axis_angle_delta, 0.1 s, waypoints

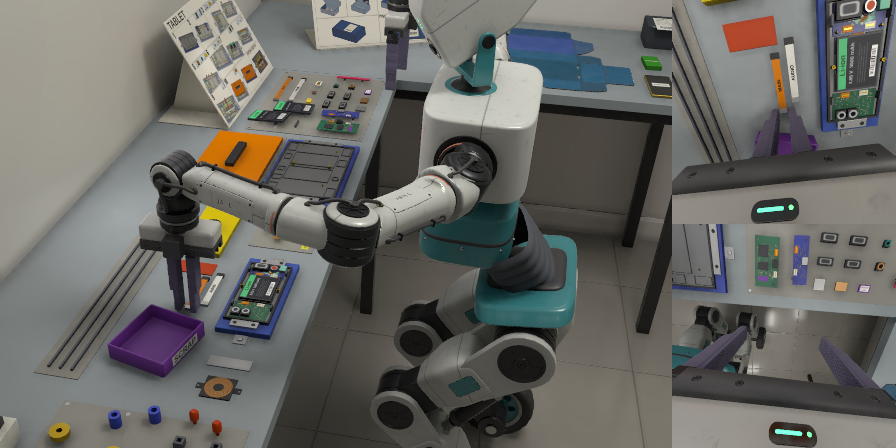R 285 -360 964, 0 0 -100, 0 -100 0, 128. L 479 481 839, 0 1 -100, -100 -6 0, 17. Base. Camera -58 1503 1726, 21 -82 -54, -96 -26 2

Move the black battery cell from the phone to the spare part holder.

right position: 0.1 0.0 0.0
left position: 0.0 0.0 0.5; rotation: 0.16 0.95 0.27 0.4
base: 0.0 0.0 0.0
